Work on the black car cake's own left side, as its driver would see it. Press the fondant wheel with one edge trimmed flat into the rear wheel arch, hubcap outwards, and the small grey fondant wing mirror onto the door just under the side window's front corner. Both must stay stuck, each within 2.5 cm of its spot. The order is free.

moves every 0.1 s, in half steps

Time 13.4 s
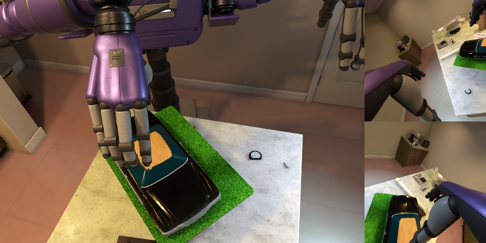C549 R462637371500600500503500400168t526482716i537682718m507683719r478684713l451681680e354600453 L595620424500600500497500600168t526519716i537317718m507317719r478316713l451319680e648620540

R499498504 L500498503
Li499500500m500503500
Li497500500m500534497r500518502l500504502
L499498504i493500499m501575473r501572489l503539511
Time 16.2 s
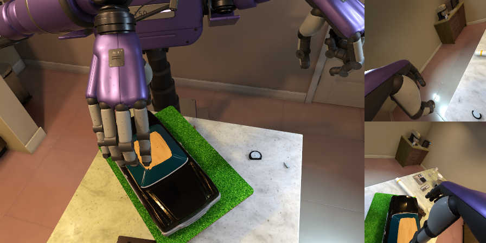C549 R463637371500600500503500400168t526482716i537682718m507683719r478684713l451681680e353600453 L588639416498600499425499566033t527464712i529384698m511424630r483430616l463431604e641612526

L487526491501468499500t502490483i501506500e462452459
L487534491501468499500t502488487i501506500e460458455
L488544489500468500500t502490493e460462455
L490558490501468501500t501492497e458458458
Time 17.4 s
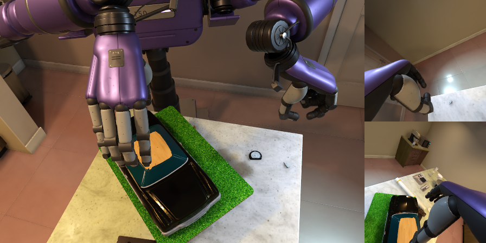C549 R462637370500600500503500400168t526482716i537682718m507683719r478684713l451681680e353600453 L580683407497600498400497491008t529443695i530393697m511424628r483430614l463431603e622597505

L488578489501468501500e458528425
L490580490500468503500e458534428
L490580490500468503500e459538432
L490578490500470503500e461542433
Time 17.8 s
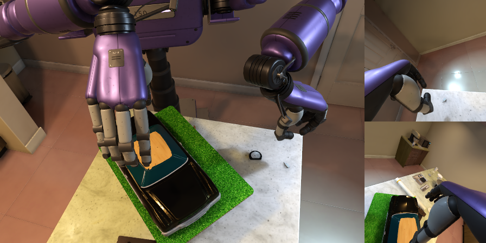C549 R462637370500600500503500400168t526482716i537682718m507683719r478684713l451681680e353600453 L578702404497600498406496466009t529443696i530392698m511424630r483430616l463431604e616603493

L488574492500472503500e462542438
L491568495500478503500e468544446
L493564496500484503500e473544453
L496558499499492501500e479536464
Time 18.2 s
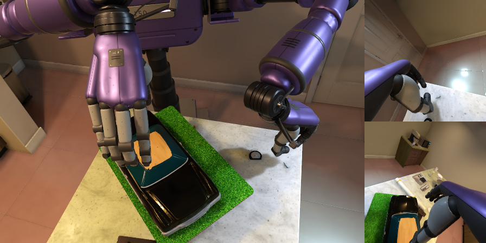C549 R462637370500600500503500400168t526482716i537682718m507683719r478684713l451681680e353600453 L576717402496600499413496450009t529443696i530392698m511424630r483430616l463431605e611610485

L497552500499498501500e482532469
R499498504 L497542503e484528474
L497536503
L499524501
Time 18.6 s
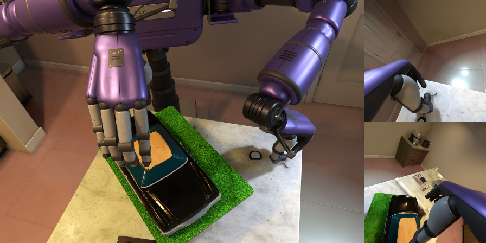C549 R462637371500600500503500400168t526482716i537682718m507683719r478684713l451681680e353600453 L576727402496600499413496450009t529443696i530392698m511424630r483430616l463431605e611614482

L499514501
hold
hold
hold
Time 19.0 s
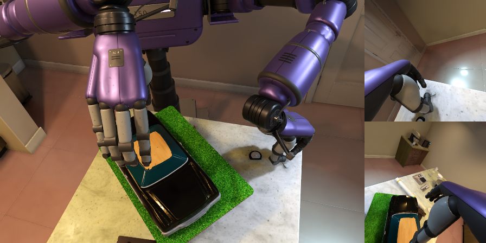C549 R462637371500600500503500400168t526482716i537682718m507683719r478684713l451681680e353600453 L576728402496600498413495450009t529443696i530392698m511424630r483430616l463431605e611616482

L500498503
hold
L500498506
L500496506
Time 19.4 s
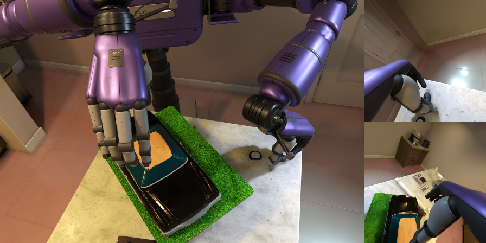C549 R462637370500600500503500400168t526482716i537682718m507683719r478684713l451681680e353600453 L576728402496600498413495450009t529443696i530392698m511424630r483430616l463431605e611616482

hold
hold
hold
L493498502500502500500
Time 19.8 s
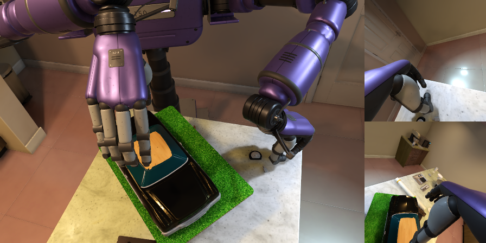C549 R462637370500600500503500400168t526482716i537682718m507683719r478684713l451681680e353600453 L575728402496600498413495450009t529443696i530392698m511424630r483430616l463431605e611615482

L484498499499508501500
L472496495499514501500
L459494494500520500500
L447494492499526499500
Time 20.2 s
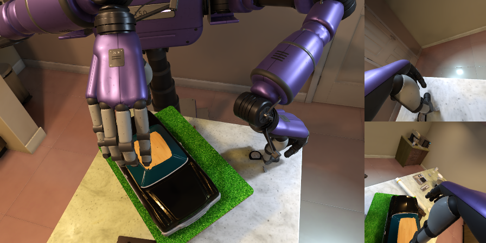C549 R462637371500600500503500400168t526482716i537682718m507683719r478684713l451681680e353600453 L568728401495600499408495462009t529443696i530392698m511424630r483430616l463431605e609615481

L443496491499528499500e458500466
L447496492499526501500e456496468
L456494492499522501500e465502473
L469496495499516501500
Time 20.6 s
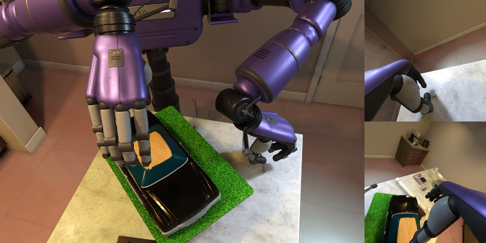C549 R462637371500600500503500400168t526482716i537682718m507683719r478684713l451681680e354600453 L557727398495600499402495480009t529443696i530392698m511424630r483430616l463431605e603612477

L482498499499510501500
L492498500
L497496503
hold
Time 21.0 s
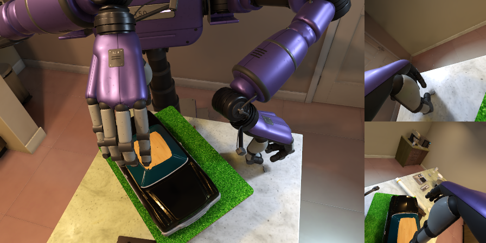C549 R462637371500600500503500400168t526482716i537682718m507683719r478684713l451681680e353600453 L556727398495600499402495483009t529443696i530392698m511424630r483430616l463431605e603612477

hold
L500502500
L501508496
L503516491
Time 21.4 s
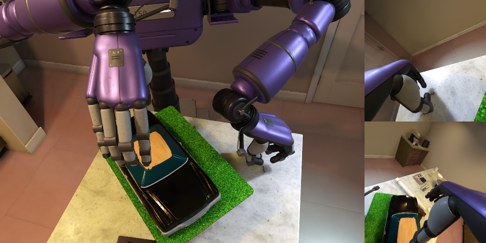C549 R462637371500600500503500400168t526482716i537682718m507683719r478684713l451681680e353600453 L556729397495600499402494483009t529443696i530392698m511424630r483430616l463431605e603613476

L504520490
L502524489
L501522490
L500522497
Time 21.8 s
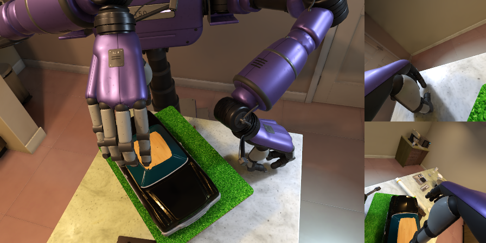C549 R462637370500600500503500400168t526482716i537682718m507683719r478684713l451681680e353600453 L556734394495600500402495483009t529443696i530392698m511424630r483430616l463431605e601616474

L500518500
L501514501e484518482
L500512503e481512482
L499510504
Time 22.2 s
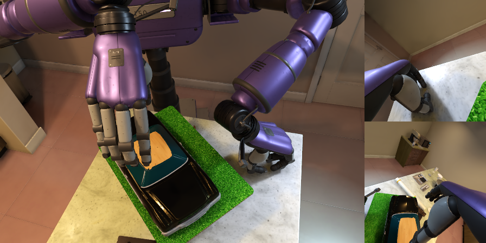C549 R462637371500600500503500400168t526482716i537682718m507683719r478684713l451681680e353600453 L557737394495600499402495483009t529443696i531393697m511424630r483430616l463431605e601617473

L497510503i499499501
hold
Li499499502
hold
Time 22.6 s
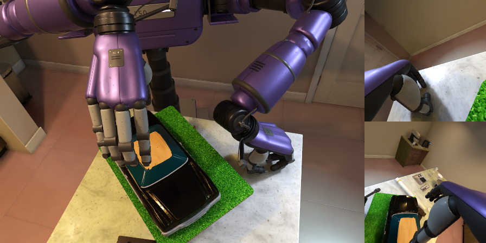C549 R462637371500600500503500400168t526482716i537682718m507683719r478684713l451681680e353600453 L557737394495600498402495483009t529444696i530393696m511424630r483430616l463431605e601617473

Li499499503
hold
L497500503
L497492503t500495500i500502502m499500500
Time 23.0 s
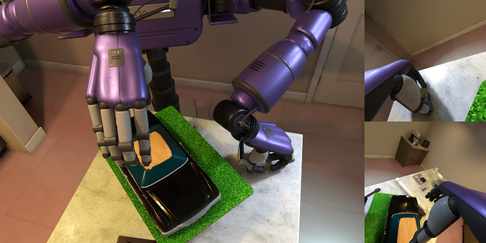C549 R462637371500600500503500400168t526482716i537682718m507683719r478684713l451681680e353600453 L556736394495600498402495483009t529444696i530392699m511424630r483430616l463431605e601617473

L499492504i501505500
Li502507499
Lt500497500i502507499
Li501506500
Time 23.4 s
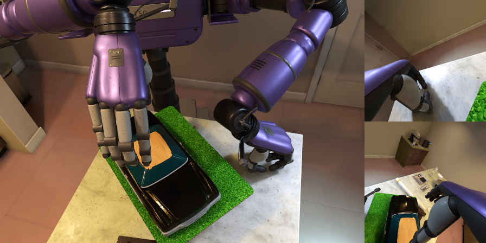C549 R462637371500600500503500400168t526482716i537682718m507683719r478684713l451681680e353600453 L556736394495600499402494483000t530438696i532399698m510424629r483430616l463431605e601616474

Li501505500
Lt500497500i501505500
Lt500496499i501506499
Li500506500
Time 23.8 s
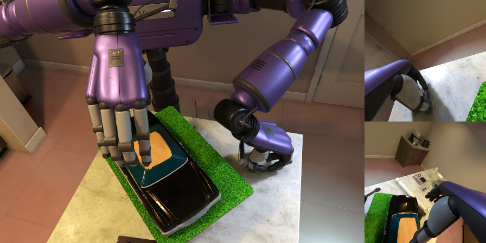C549 R462637371500600500503500400168t526482716i537682718m507683719r478684713l451681680e353600453 L556736394495600499402494483000t529435696i533404699m510424630r483430616l463431605e601616474

Lt500500499i499501500
Lt500498499i499502498m500499499r500500499l501500499
Lt501496498i500504497m501500495r500500495l501499495
Lm501501494
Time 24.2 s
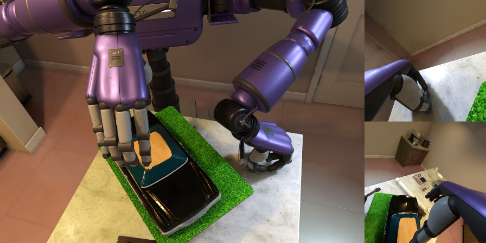C549 R462637370500600500503500400168t526482716i537682718m507683719r478684713l451681680e353600453 L556736394495600499402494483000t529436696i532405698m511424627r483430613l463431601e601616474

Lm501500494r500500495l501499496
Lm500500494r500500495l501499496
Lm500500494r500499495l501499496
Lt500496499m500500495r500499495l500499496
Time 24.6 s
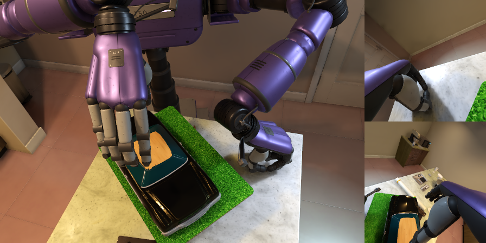C549 R462637371500600500503500400168t526482716i537682718m507683719r478684713l451681680e353600453 L556736394495600499402494483000t529436696i532405698m511424619r483429607l463429596e601616474

Lm500500495r499499495l500499496
L500496503
L500492503m500499496r499498497l500499497
L500488503
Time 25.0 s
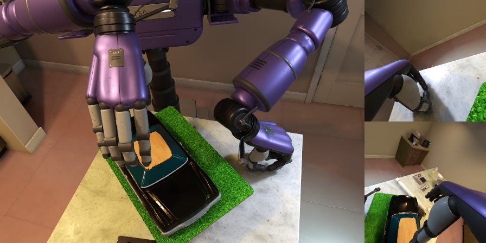C549 R462637370500600500503500400168t526482716i537682718m507683719r478684713l451681680e353600453 L556735394495600499402494483000t529436696i532405698m511423614r483428602l462428592e601616474

L500482503499502501500
L496468504497506503500m500499499r500498498
L492454506495512506500
L486434509488520510500e525478529
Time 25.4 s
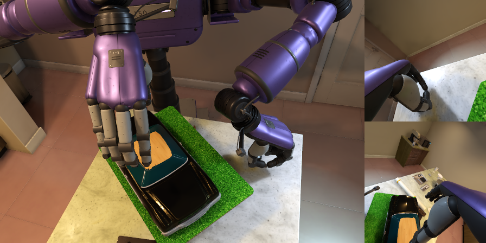C549 R462637370500600500503500400168t526482716i537682718m507683719r478684713l451681680e353600453 L555727394491600496401491490000t529436696i532405698m511422612r483426601l462428591e604614477

L482420511484528515500
L481408512481532518500
L478404512478536521500e565494569
L473408511477536522500e565500571
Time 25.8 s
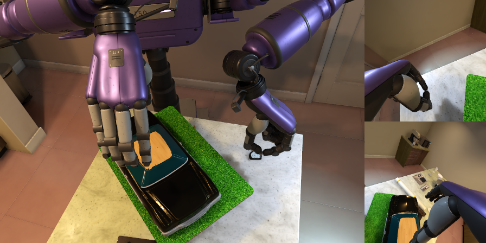C549 R462637371500600500503500400168t526482716i537682718m507683719r478684713l451681680e354600453 L549707395476596484404479519000t529436696i532405698m511422612r483426600l462428591e619608494

L471418514474534522500
L465430514468532522500
L461444515465528522500
L457454517464526524500
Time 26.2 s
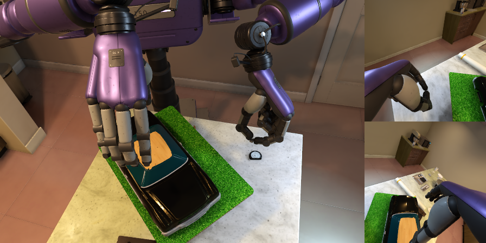C549 R462637371500600500503500400168t526482716i537682718m507683719r478684713l451681680e353600453 L540692397457585470416474547000t529436696i532405698m511422612r483426600l462428591e635613512

L454458517461526527500
L454460517460526525500e547562561
L454462514460526525500e540558557
L449470507463524525500
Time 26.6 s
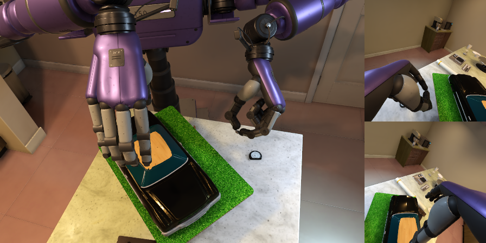C549 R462637371500600500503500400168t526482716i537682718m507683719r478684713l451681680e354600453 L528682399437566458432480570000t529436696i532405698m511422612r483426600l462428591e646625528

L448478498465520522500
L443492485472516518500
L437506474476512514500
L434516463479508511500
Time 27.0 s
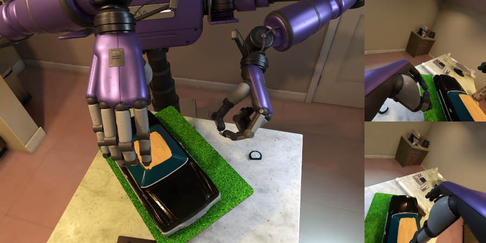C549 R462637371500600500503500400168t526482716i537682718m507683719r478684713l451681680e353600453 L514680394426550455443489581000t529436696i532405698m511422612r483426600l462428591e647633528

L434520460481506509500e464516412
L439520462483506509500e463518416
L448516468485504508500
L464512477489502506500
